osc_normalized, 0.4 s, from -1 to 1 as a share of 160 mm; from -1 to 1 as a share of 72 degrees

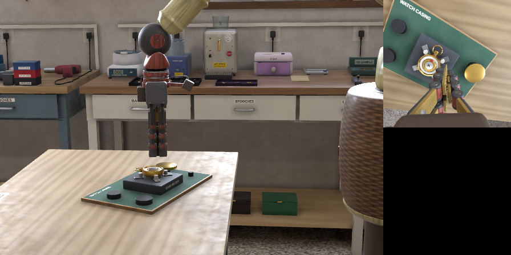R 572 422 92, 0 0 -100, 50 -86 0, 0. Camera -165 1702 492, 44 -87 -23, -90 -44 -2

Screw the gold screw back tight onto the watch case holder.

[0.080, -0.319, -0.053, -0.002, -0.002, 0.440, 0.33]
